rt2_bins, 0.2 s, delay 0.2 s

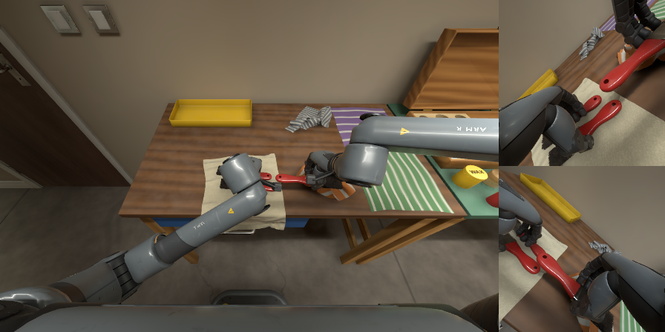R 451 -190 938, 1 0 -100, 100 6 1, 30, tips 17 21 124, 25 68 125, 6 67 124, -14 63 121. L 473 -12 885, 1 1 -100, -98 18 0, 36, tips 17 -20 123, 26 -73 125, 6 -73 125, -15 -74 121. Base. Head 0 52. Camera 125 -1 1416, 62 0 -79, 0 -100 0

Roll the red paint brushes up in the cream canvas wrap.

0 128 128 128 128 128 128 213 128 128 128 128 128 128 128 128 128 128 128 128 128 128 127 128 128 128 159 128 128 128 128 128 128 128 128 128 128 128 128 128 128 128 128 128
